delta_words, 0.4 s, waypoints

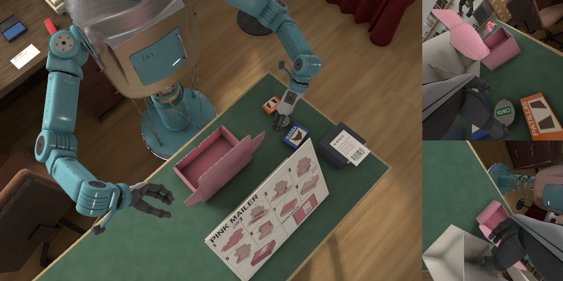R -201 889 164, 79 52 -32, -10 63 77, 42, tips 15 18 125, 21 75 125, 5 75 125. L 172 1099 535, 0 100 0, 48 0 88, 96, tips 15 10 124, 22 -106 124, 4 -103 126. Base. Camera 1949, -8 92 37, 100 9 0

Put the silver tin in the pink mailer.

R close 1t500499500i500500500m500500500 L down 2 tipaway 0 close 5t500492500i499510501m500504499 B500500500
